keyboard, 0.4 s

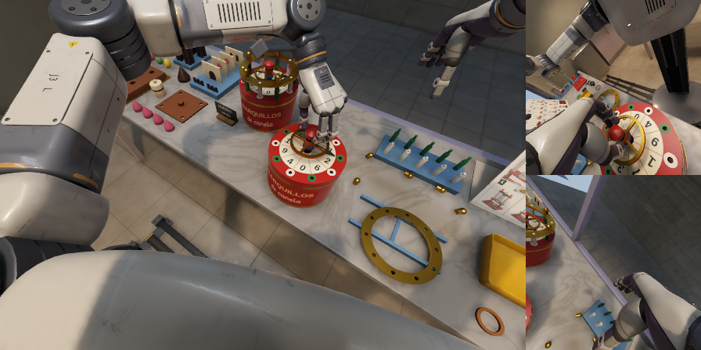R 341 240 397, 0 100 0, 26 0 97, 96, tips 15 -12 123, 21 106 124, 4 106 125, -13 107 122, -28 104 102. L 114 346 343, 2 100 -4, -52 4 85, 33, tips 15 -23 124, 24 -69 125, 6 -71 126, -10 -43 56, -22 -42 51. Camera 551, 0 84 54, 100 0 0

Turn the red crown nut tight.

L> q43 x1 middle 0 1 0 ring 0 2 7 little 0 2 7
